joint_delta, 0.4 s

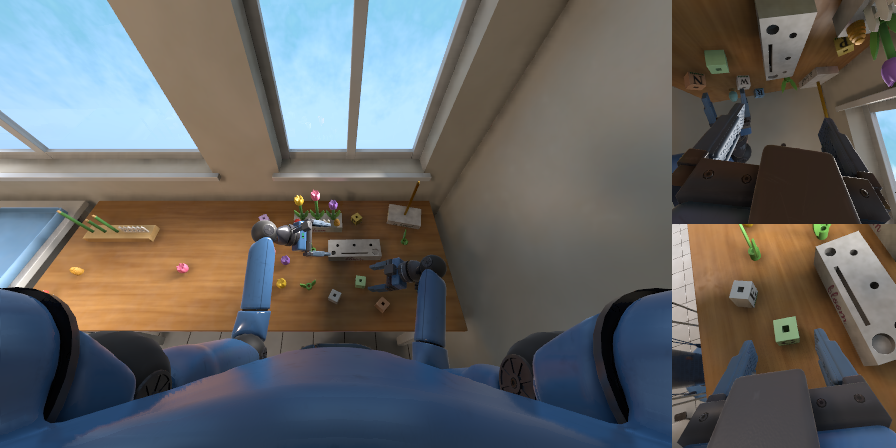R joints 15 -9 101 45 -96 -93, 395 -138 865, 11 70 -71, 99 -15 0, 72. L joints 0 3 101 53 -85 85, 501 37 963, 22 -79 -57, 93 1 36, 94. Torso joints 746. Base. Head 0 56. Camera 102 0 1660, 56 0 -83, 0 -100 0

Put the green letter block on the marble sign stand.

R482501470499532493500 L500500498500501499500 B500500500
